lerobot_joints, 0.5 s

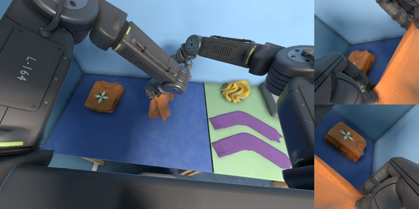R joints 89 21 -107 68 121 -41 -41, 602 -9 1032, 1 2 -100, 28 96 2, 2, tips 12 28 105, 18 43 106, 3 42 107, -11 40 103, -23 40 92. L joints 113 -1 -132 103 84 -78 149, 475 36 1032, 1 2 -100, -66 -75 -2, 1, tips 13 -29 105, 19 -42 106, 4 -43 106, -11 -39 102, -23 -40 92. Torso joints 840. Base. Head 4 57. Camera 125 5 1496, 54 4 -84, 8 -100 0
{"right_j1.pos": 89.0, "right_j2.pos": 20.8, "right_j3.pos": -106.7, "right_j4.pos": 68.1, "right_j5.pos": 120.6, "right_j6.pos": -41.2, "right_j7.pos": -41.0, "right_grip.pos": 2, "right_thumb_x.pos": 12.2, "right_thumb_y.pos": 28.3, "right_thumb_z.pos": 104.6, "right_index_x.pos": 18.1, "right_index_y.pos": 42.9, "right_index_z.pos": 105.8, "right_middle_x.pos": 2.5, "right_middle_y.pos": 42.5, "right_middle_z.pos": 106.6, "right_ring_x.pos": -10.7, "right_ring_y.pos": 40.0, "right_ring_z.pos": 103.0, "right_little_x.pos": -23.2, "right_little_y.pos": 39.8, "right_little_z.pos": 91.8, "left_j1.pos": 113.2, "left_j2.pos": -1.2, "left_j3.pos": -131.9, "left_j4.pos": 103.4, "left_j5.pos": 83.7, "left_j6.pos": -77.5, "left_j7.pos": 149.0, "left_grip.pos": 1, "left_thumb_x.pos": 13.3, "left_thumb_y.pos": -29.0, "left_thumb_z.pos": 104.9, "left_index_x.pos": 18.6, "left_index_y.pos": -42.3, "left_index_z.pos": 105.6, "left_middle_x.pos": 4.1, "left_middle_y.pos": -42.7, "left_middle_z.pos": 106.3, "left_ring_x.pos": -10.7, "left_ring_y.pos": -38.8, "left_ring_z.pos": 102.5, "left_little_x.pos": -23.2, "left_little_y.pos": -40.2, "left_little_z.pos": 91.9, "t1.pos": 840.1, "forward.pos": 0.0, "left.pos": 0.0, "turn_left.pos": 0.0, "pan.pos": 4.5, "tilt.pos": 57.3}

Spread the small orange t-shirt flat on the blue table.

{"right_j1.pos": 98.8, "right_j2.pos": 23.8, "right_j3.pos": -120.0, "right_j4.pos": 81.7, "right_j5.pos": 110.1, "right_j6.pos": -26.1, "right_j7.pos": -10.6, "right_grip.pos": 0, "right_thumb_x.pos": 18.7, "right_thumb_y.pos": 68.1, "right_thumb_z.pos": 81.6, "right_index_x.pos": 15.1, "right_index_y.pos": 19.5, "right_index_z.pos": 93.1, "right_middle_x.pos": 4.7, "right_middle_y.pos": 28.7, "right_middle_z.pos": 98.8, "right_ring_x.pos": -10.3, "right_ring_y.pos": 38.9, "right_ring_z.pos": 102.0, "right_little_x.pos": -23.3, "right_little_y.pos": 40.0, "right_little_z.pos": 91.7, "left_j1.pos": 116.8, "left_j2.pos": 4.5, "left_j3.pos": -134.8, "left_j4.pos": 111.8, "left_j5.pos": 72.0, "left_j6.pos": -71.4, "left_j7.pos": 141.4, "left_grip.pos": 0, "left_thumb_x.pos": 18.3, "left_thumb_y.pos": -69.5, "left_thumb_z.pos": 81.3, "left_index_x.pos": 14.4, "left_index_y.pos": -18.9, "left_index_z.pos": 92.6, "left_middle_x.pos": 4.4, "left_middle_y.pos": -29.8, "left_middle_z.pos": 98.9, "left_ring_x.pos": -10.3, "left_ring_y.pos": -38.1, "left_ring_z.pos": 101.7, "left_little_x.pos": -23.1, "left_little_y.pos": -40.4, "left_little_z.pos": 91.9, "t1.pos": 840.0, "forward.pos": 0.0, "left.pos": -0.1, "turn_left.pos": 0.0, "pan.pos": 4.5, "tilt.pos": 57.3}
